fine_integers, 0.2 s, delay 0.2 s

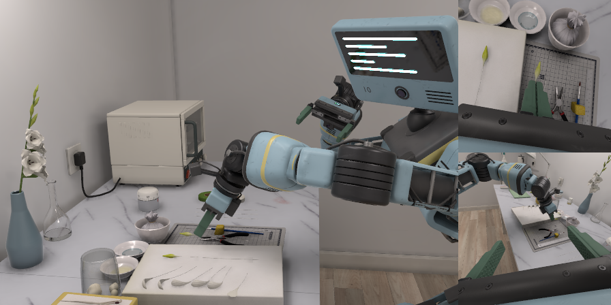R 418 -52 241, 42 86 -29, 89 -32 34, 110. L 688 237 58, 53 -3 -85, -2 -100 2, 1. Camera 428 1247 513, 18 -95 -25, -98 -17 -3
41788,-5240,24097,-16398,-14962,-15268,11000,68813,23721,5796,29997,-263,8532,61

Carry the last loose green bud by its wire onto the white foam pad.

41780,-5238,24120,-16396,-14962,-15269,11000,68846,24113,6171,30009,-193,8548,500
